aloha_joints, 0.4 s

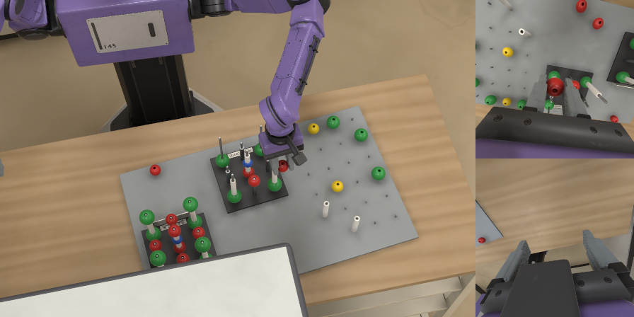R joints 155 -3 -23 76 42 -98 8, 528 -363 1089, 0 0 -100, 0 -100 0, 94. L joints 135 51 50 86 81 100 4, 569 346 1001, 15 3 -99, 17 -99 0, 29. Torso joints 649. Base. Camera 1349 203 2542, -47 2 -88, 12 99 -4
[2.360, 0.894, 0.874, 1.498, 1.408, 1.747, 0.076, 0.31, 2.713, -0.050, -0.406, 1.335, 0.735, -1.718, 0.140, 1.00, 0.649, 0.000, 0.000, 0.000]

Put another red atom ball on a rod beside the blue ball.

[2.470, 1.119, 0.814, 1.916, 1.295, 1.732, 0.297, 0.20, 2.711, -0.050, -0.406, 1.333, 0.735, -1.717, 0.141, 1.00, 0.648, 0.000, 0.000, 0.000]
